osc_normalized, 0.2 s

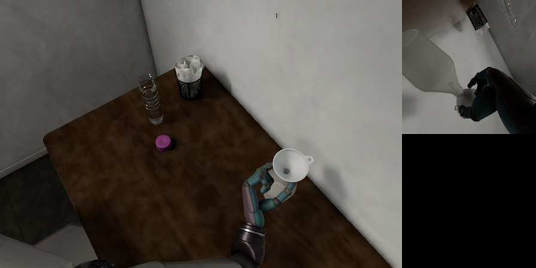R 711 -223 166, 96 0 29, 0 100 0, 29, tips 15 16 124, 15 77 126, 6 44 74, -10 40 66, -22 39 59. Camera 408 -361 851, 26 43 -86, 83 -56 -3

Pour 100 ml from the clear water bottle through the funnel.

[-0.173, -0.035, 0.002, 0.000, 0.000, 0.000, 0.39, 0.000, 0.000, 0.000, 0.000, 0.000, 0.000, 0.000, 0.000, 0.000, 0.000, 0.000, 0.000, 0.000, 0.000, 0.000]
